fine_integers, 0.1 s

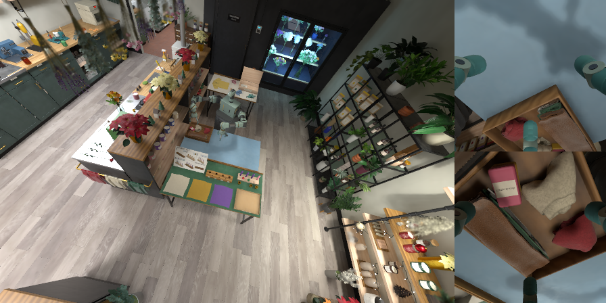R 560 -253 212, 0 12 -99, -75 66 7, 120, tips 0 -68 147, 59 34 147, -59 34 147. L 555 230 240, 0 0 -100, 93 37 0, 99, tips 0 58 147, 50 -29 147, -50 -29 146. Base. Camera 1789 834 1896, -54 -20 -82, -56 81 18
55979,-25283,21233,-12684,28128,1615,11978,0,-6820,14693,5866,3420,14696,-5863,3358,14692,55542,22995,23962,17681,25948,3,9920,0,5771,14679,4978,-2869,14688,-5003,-2863,14631,0,0,0

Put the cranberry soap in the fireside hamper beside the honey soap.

54404,-25106,24595,-11769,28748,1156,12031,0,-6842,14687,5895,3450,14688,-5905,3369,14685,55538,23009,23954,17678,25944,3,9945,0,5789,14677,4979,-2857,14674,-5035,-2882,14629,0,0,0
